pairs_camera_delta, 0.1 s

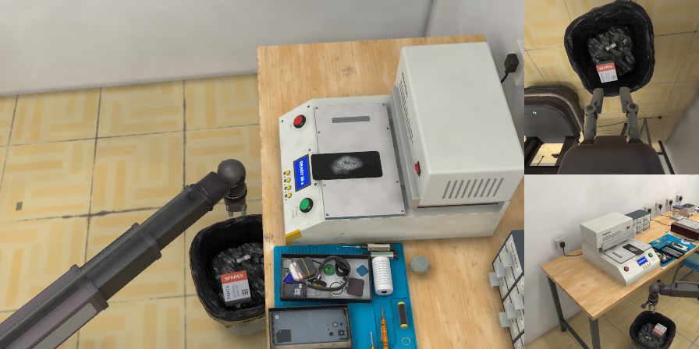R -70 106 1759, 4 56 83, 100 -4 -2, 24. Camera 2067, -5 -55 -84

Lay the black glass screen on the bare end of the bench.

position x=-1 y=-15 z=-23
